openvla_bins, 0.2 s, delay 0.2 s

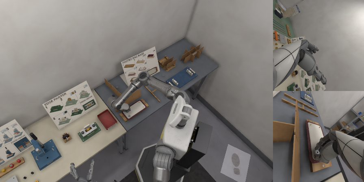R -109 188 1884, -4 55 84, 100 -3 7, 14, tips 16 35 134, 25 65 135, 6 65 135, -11 46 60. L -326 438 1187, -18 -91 37, 98 -14 12, 104, tips 9 10 133, 25 -112 135, 7 -113 135, -11 -113 131. Base. Camera 1735, 4 -54 -84

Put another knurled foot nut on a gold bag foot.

128 128 128 128 128 128 0 128 128 128 128 128 128 128 128 128 128 128 128 128 128 128 128 128 128 255 128 128 128 128 128 128 128 128 128 128 128 128 128 128 128
